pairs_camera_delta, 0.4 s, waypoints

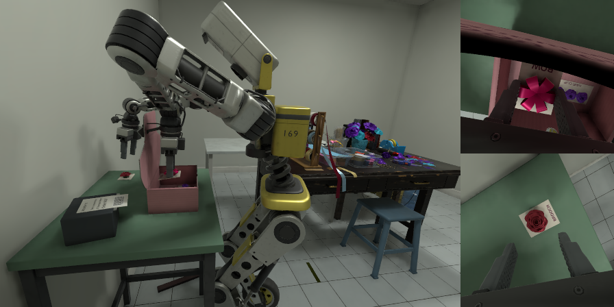R -445 2 913, -20 94 28, 11 -26 96, 57. L -200 59 704, -7 96 26, -17 -27 95, 45. Base. Camera 1169, 4 -96 -26

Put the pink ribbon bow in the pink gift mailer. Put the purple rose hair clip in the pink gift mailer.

R: position x=-9 y=+23 z=+7 rotation rx=+0.3 ry=-7.1 rz=-1.9 | L: position x=-1 y=+29 z=+8 grip=-3
